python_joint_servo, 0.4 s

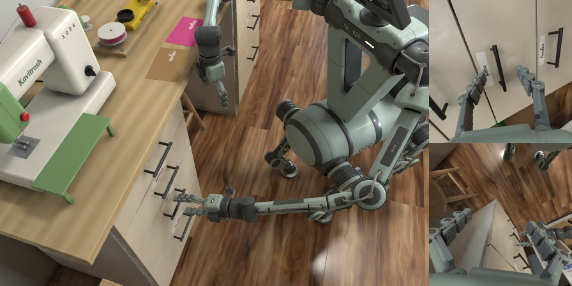R joints 92 42 -82 102 -86 99 -120, 534 -154 738, 0 0 -100, 0 100 0, 116. L joints 46 26 -64 61 114 -14 26, 766 37 505, 66 -65 -37, -27 26 -93, 70. Torso joints 154. Camera 843 605 1577, -21 -56 -80, -89 45 -8
right.servo_j([1.613, 0.736, -1.429, 1.781, -1.505, 1.731, -2.088])
right.gripper.move(0.116)
left.servo_j([0.811, 0.453, -1.125, 1.070, 1.993, -0.249, 0.451])
left.gripper.move(0.070)
torso.move(0.154)

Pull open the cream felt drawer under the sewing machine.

left.servo_j([0.810, 0.389, -1.085, 0.987, 1.999, -0.275, 0.397])
left.gripper.move(0.023)
